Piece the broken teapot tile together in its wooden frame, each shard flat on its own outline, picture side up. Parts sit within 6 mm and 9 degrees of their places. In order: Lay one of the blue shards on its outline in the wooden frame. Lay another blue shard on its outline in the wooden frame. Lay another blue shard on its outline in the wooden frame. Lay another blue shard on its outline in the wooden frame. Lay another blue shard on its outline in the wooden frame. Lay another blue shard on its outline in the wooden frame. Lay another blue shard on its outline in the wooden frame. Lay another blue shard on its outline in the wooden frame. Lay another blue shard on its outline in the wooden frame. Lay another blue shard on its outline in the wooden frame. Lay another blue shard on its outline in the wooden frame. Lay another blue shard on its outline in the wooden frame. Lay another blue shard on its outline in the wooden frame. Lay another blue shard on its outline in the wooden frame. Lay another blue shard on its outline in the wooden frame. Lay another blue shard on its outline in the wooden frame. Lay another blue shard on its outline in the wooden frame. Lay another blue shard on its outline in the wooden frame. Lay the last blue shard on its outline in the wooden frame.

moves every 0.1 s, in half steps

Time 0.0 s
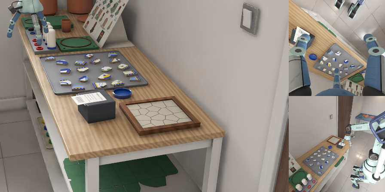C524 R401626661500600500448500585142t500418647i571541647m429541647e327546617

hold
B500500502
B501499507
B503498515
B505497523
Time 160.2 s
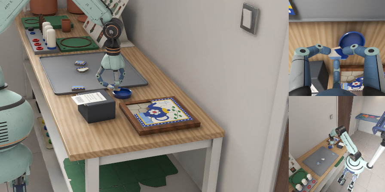C524 R477686680500600499597500474034t500475632i522512632m478512632e409568684

R564500430492584497500
R564502432493582495500
R564502432493582495500
R566502430493584495500
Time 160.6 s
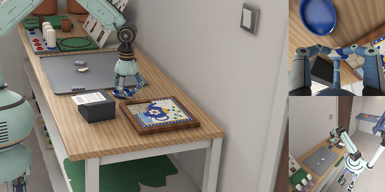C524 R490686666500600495569496427034t500475633i522512632m478512632e419576677

R566502430493584493500
R561504436493578491500
R550508446493564493500
R540510457495552495500t500501499
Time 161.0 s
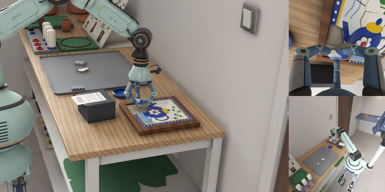C524 R503687651499599490515490402034t500475633i522512632m478512632e428586669

R528508471497536496500
R514506484497520496500
R505504493
R502500498498502498500i493498497
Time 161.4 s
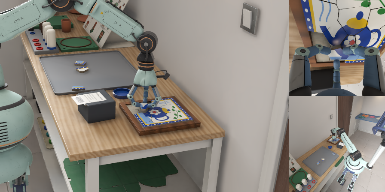C524 R509689645499599487491487401034t500475632i522512632m478512632e431590667

hold
R500500502500500500500m507498497
hold
R500504500
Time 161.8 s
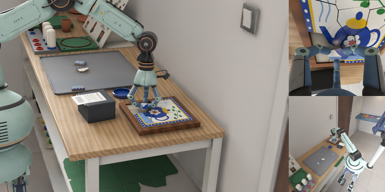C524 R509689645500599487490487401034t500475632i521512632m478512632e430590667

R500506500
R500508500
R500510500
R500510500
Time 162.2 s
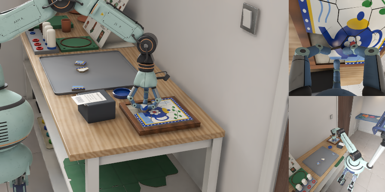C524 R509691645499599487491487401034t500475632i521512632m478512633e431591667

R500506500
hold
R500502500
Rt500501500
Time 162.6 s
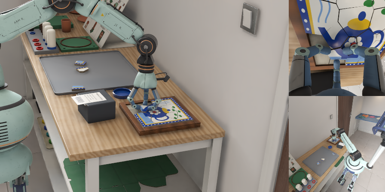C524 R509692645500599487491487401034t500475632i521512632m478512633e431591667

R500500500
Ri495499498m505499498
Rt500500499i498500499m502500499
R500498500t500499500i501501500m499501500
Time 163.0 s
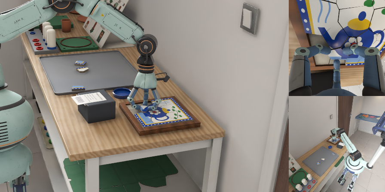C524 R509692645500599487491487401034t500474633i522512633m478512633e431591667

R500496500t500497500i503502500m497502500
R500494500t500495501i505503500m495503500
R500490500t500495500i505503500m495503500
R500486502i504502500m496502500
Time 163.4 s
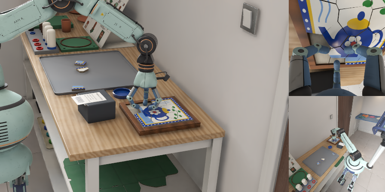C524 R509690645500599487491487401043t500470633i525515633m475515633e431591667

R492484511502494500500
R485486522502484502500
R470488540502472502500
R458490559504460503500
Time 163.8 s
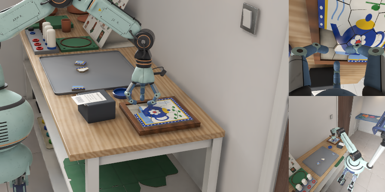C524 R506688649500599488499488401047t500469633i527516633m472516633e428586670

R443492579505448505500
R433494592505438505500
R430498598505434505500
R428500599506434503500
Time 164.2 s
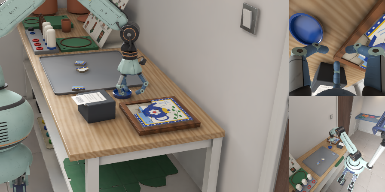C524 R492686670502600492546492411047t500469633i528516633m472516633e417575680

R430500598504434503500
R430500598504434503500
R430500598506434503500
R431500596506434501500
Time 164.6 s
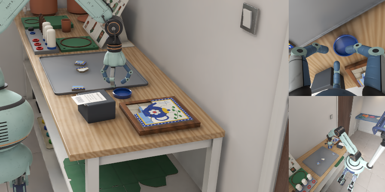C524 R476686691504600496583495444047t500469633i528516633m472516633e406568691

R430498598504434501500
R428498599504434499500
R430500598504434499500
R431500596502434498500
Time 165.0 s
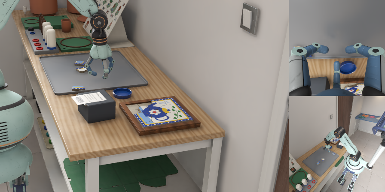C524 R461686713506600501599494492047t500469633i528516633m472516633e394563700

R430500598503434496500
R431502596503434496500
R433506596503434496500
R437512591503440494500
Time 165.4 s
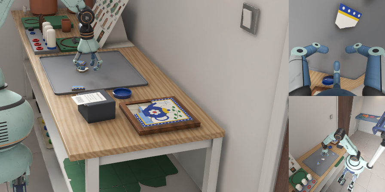C524 R445686735508600505591491541048t500469633i528516633m472516633e384562707

R446520575501448496500
R458524557501460496500
R475522537502476498500
R485518520502486500500
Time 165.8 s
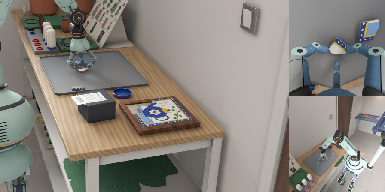C524 R436691748509599508573488567048t500469633i528516633m472516633e380563713

R495518509
R500518502
R500514500
R500510500
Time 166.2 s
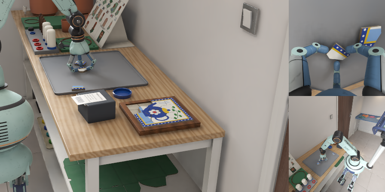C524 R435695749508599509572488569048t500469633i528516633m472516633e382565714

hold
hold
hold
Rt500504500i496498500m504498500
hold
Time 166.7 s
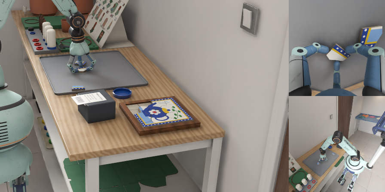C524 R435695749508599509572488569046t500469633i527516633m473515633e382565715

Ri496497500m504498500
Rt500506500i496497500m504498500
Rt500502500i498499500m502499500
Rt500502499i497499498m503498498
R500502500t500503497i494497496m506496496
Rt500503498
R500498500m506497497
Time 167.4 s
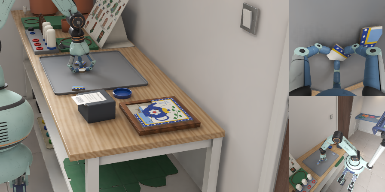C524 R435695749508599509572488569039t500473632i524513633m476514633e382565715

R500494500i494498497
R500490500
R500484500
R503480496
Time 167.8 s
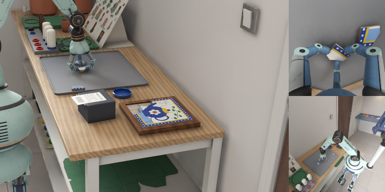C524 R435693749509599509572488569039t500473632i524513633m476514633e381564714

R510480487
R522478473500502500500
R536476454500504500500
R553480434500504500500
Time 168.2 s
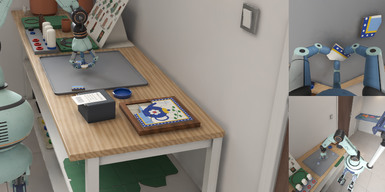C524 R439689745509599509572488568039t500473632i524513633m476514633e381562710

R568486414500504500500
R575494405498506500500
R578498401498506500500
R580500402498506500500
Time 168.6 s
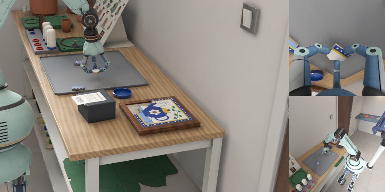C524 R456686723508599509575488565039t500473632i524513633m476514633e390562702

R580500402498506500500
R580500402500506498500
R578500401500506498500
R577500403498506498500
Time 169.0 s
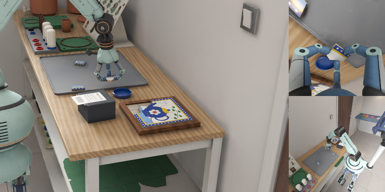C524 R473686701509599509578488561039t500473632i524513633m476514633e402566693

R579500404498506500500
R580500402498506500500
R578500401498506498500
R577502403498506498500
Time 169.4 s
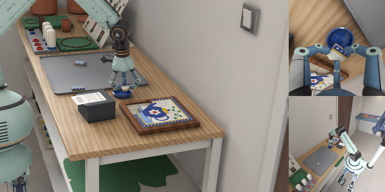C524 R491686680509599508581488558039t500473632i524513633m476514633e414572681

R577504405498506498500
R568506414500506498500
R556508431500504498500
R539508449498504500500
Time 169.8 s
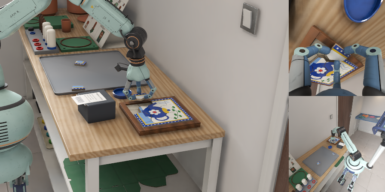C524 R505688661510599508583488555039t500473632i524513633m476514633e424582670

R524508469
R514504486
R505502495500500498500i493499497
hold
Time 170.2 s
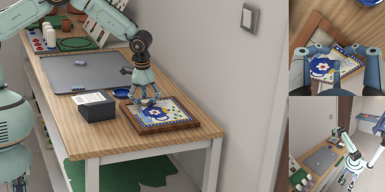C524 R509689657510599507583488554039t500473632i524513633m476514633e427585667

hold
hold
R500504500
R500508500500502500500
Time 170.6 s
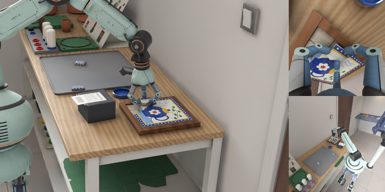C524 R509689657510599507583488554039t500473632i524514633m476514633e427585667

R500510500
R500510502
R500508502
R500506500
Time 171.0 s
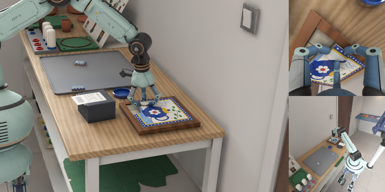C524 R509691657510599507584488553039t500473632i524514633m476514633e428586667

hold
hold
Rt500502499i495499498m505498498
R500498500t500501499i498500499m502499499
R500496500t500499500i501501500m499501500
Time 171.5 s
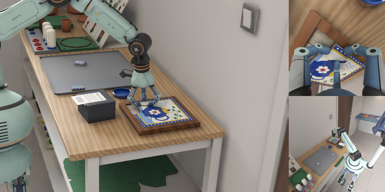C524 R509691657510599507584488553039t500473632i524514633m476514633e428586667

R500494500t500496500i503502500m497502500
R500488500t500494502i505503502m495503502
R500484502t500494503i506503503m495503503
R493484509500496500500
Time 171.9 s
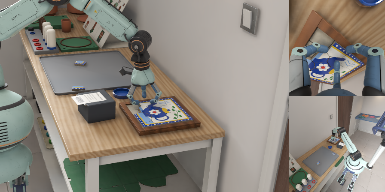C524 R509689657510599507584488553049t500468634i528517634m472517634e427585667

R483484522500492502500t500498501
R470484544498488502500
R455484565497480504500
R438488587497474506500
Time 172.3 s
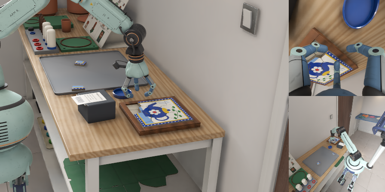C524 R501685668508600506577490564053t500466635i530517635m470517636e422579673

R426494603497468506500
R423498609499466506500
R423498609499466508500
R421500610499466508500
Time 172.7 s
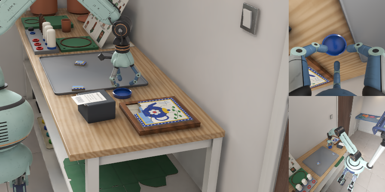C524 R486685689503600506561494579053t500466635i530517635m470517636e412572686

R421500610501466508500
R423500609501466508500
R425500607501466506500
R423500609503466506500
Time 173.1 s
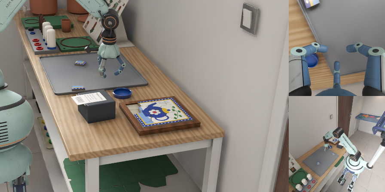C524 R468685713497600505539496592053t500466635i530518635m470517636e402568698

R423500609503466508500
R423500609503468508500
R425500609505468507500
R423500609505466507500
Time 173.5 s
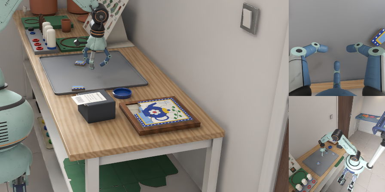C524 R451685737490599506515496599053t500466635i530518635m470517636e394567708

R423502609505466507500
R425506609505468507500
R430510602505468507500
R440518585505474507500
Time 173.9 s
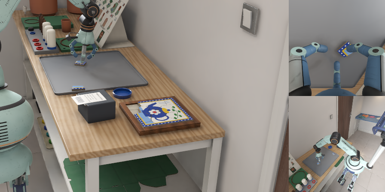C524 R433686763484599505487493599053t500466635i530518635m470517636e387570718

R455526565505480505500
R472524541504488503500
R485520522504494503500
R495518509
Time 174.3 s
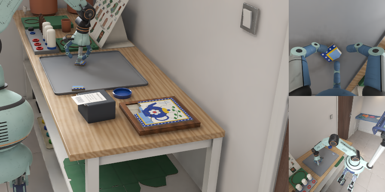C524 R427691771481598506479490597053t500466635i530518635m470517636e387574723

R500518502
R502514500
R500510500
hold
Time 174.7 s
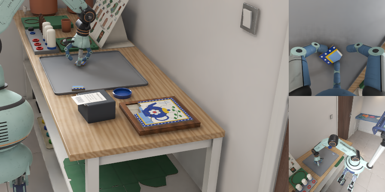C524 R427694771481598506479490597053t500466635i530518635m470517636e388576724

hold
hold
Rt500506498i495497497m504497497
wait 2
Rt500497500i497498499m499500500
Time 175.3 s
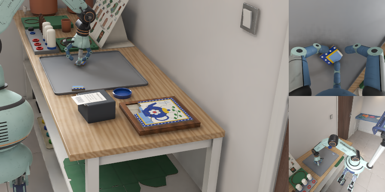C524 R427694771481598506479490597046t500470634i526515633m472517634e388576724

Rt500498500i498499499m501498499
Rt500501500i496497498m504497498
R500498500t500503499i495497498m506496497
R500496500t500504498
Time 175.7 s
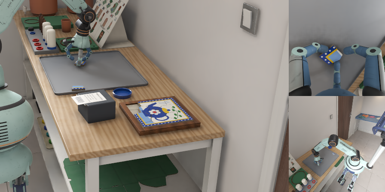C524 R427694771481598506479490597044t500468634i522513631m473517633e387576724

R500492500t500505497i496498499m505496497
R500490500t500506496i496498498m506494496
R503488496498502500500
R508482487498508500500i498499499
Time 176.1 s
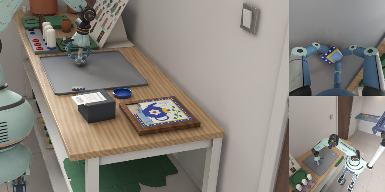C524 R427692771481598506480491598040t500468633i518510630m474518633e387575724

R516476472498516498500
R528470453494528497500
R543474433492542497500m505491497
R556484413491554495500
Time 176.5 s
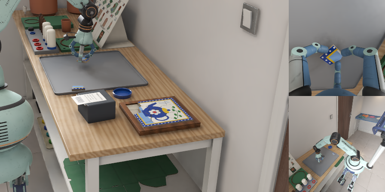C524 R433686761484599506501494600039t500468633i517510629m474518633e387570718

R562492401491560495500
R564496400493564495500
R564498400493564493500
R564500400493564493500
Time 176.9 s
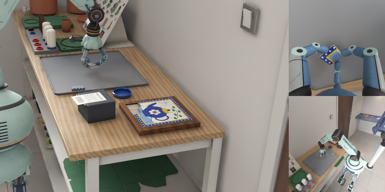C524 R448685739491599507547498588039t500468633i517510629m474517633e391566709

R562500399495564495500
R564500398495564495500
R564500398495564493500
R564500400497562492500
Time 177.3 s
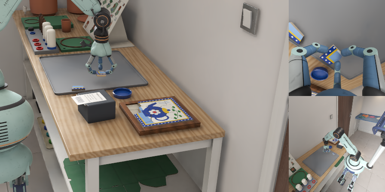C524 R460685719497600506579499561039t500468633i517510629m474517633e398565700

R564500400499564494500
R564500400501564494500
R564500400501564494500
R564500400503562492500t500505498m505491496
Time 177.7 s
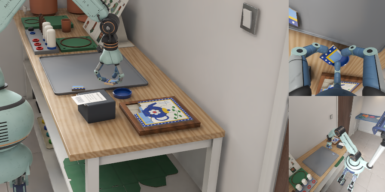C524 R474685697504600506599495516039t500468633i517510629m474517633e405567690

R564500400503562492500
R564500400505564495500
R564500402505562493500
R562502401507562493500
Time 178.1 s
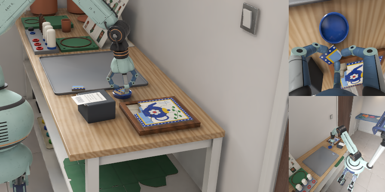C524 R490685672513599506592490462040t500468633i517510629m473517633e413570678

R554506412507554493500
R546510427507544495500
R533508450504532497500
R520508468502520498500
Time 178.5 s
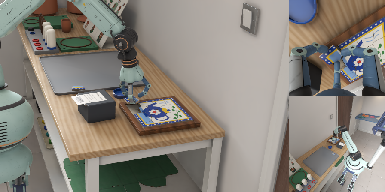C524 R500687657517598506575491435040t500468633i517510629m473517633e419575669

R510506483500512498500
hold
hold
R500498500
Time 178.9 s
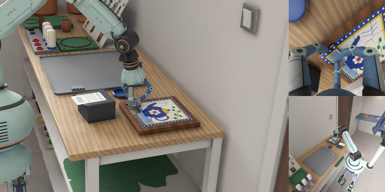C524 R502688654519598505570490429040t500468633i517510629m473517633e420576668

hold
R500502500498502500500
R500506500498506498500
R500510500498508498500
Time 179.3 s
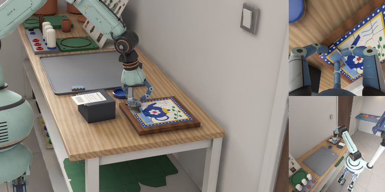C524 R502688653520598504568489427040t500468633i517510629m473517633e420576668

R500512500
R500512500
R500508500
R498504500
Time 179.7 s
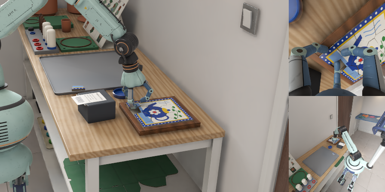C524 R502691653520598503567489427040t500468633i517510629m473517633e421577668

R498502500
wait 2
Rt500503499m503495498
R500498500t500501500m501500500
R500494500t500498503i502501500m498501503
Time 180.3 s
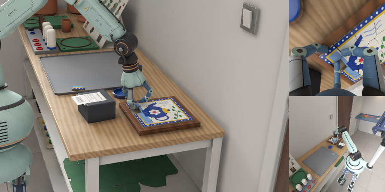C524 R502691653520598503567489427040t500468633i517510629m473517633e421577668

R500492500t500496504i503502500m497502504
R500490500t500498502i504502500
R500486500500498500500i509505505m499500500
R495486505498492500500t500501498i509505505
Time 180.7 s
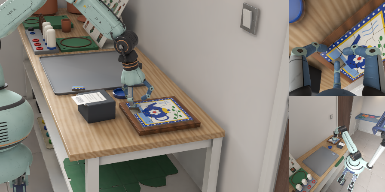C524 R502688653520598503567489427047t500465636i521512630m470518637e420576668

R488488515496482501500i508505505
R478488525493466505500t500500499m500499499
R469488534489450507500
R455490547487432508500
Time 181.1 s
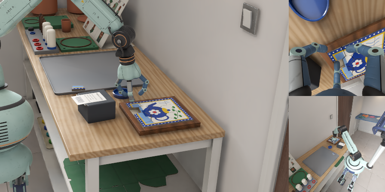C524 R496685660516599502587487452052t500466635i529517635m471517635e417573672

R449494552487422510500t500500501
R444496553488416511500i501500500
R443498551490416511500
R441498549492416513500
